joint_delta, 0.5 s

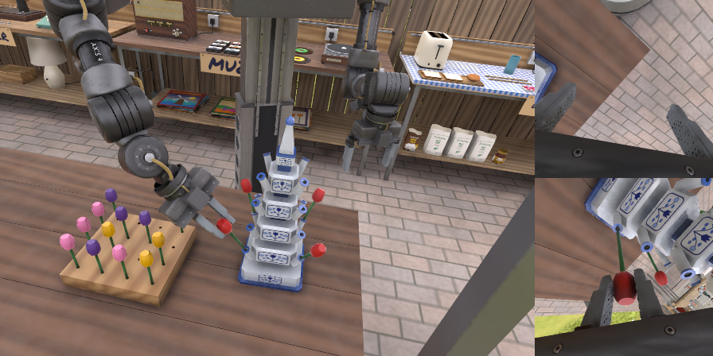R joints 64 44 -99 69 -30 24 87, 583 -284 213, 18 63 -75, -56 70 45, 26. L joints 10 -3 -20 104 0 -114 20, 440 125 222, 0 0 -100, 0 100 0, 110. Torso joints 934. Camera 1062 -361 691, -76 26 -59, 27 96 7

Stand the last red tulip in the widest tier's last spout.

R489496503494508502497494
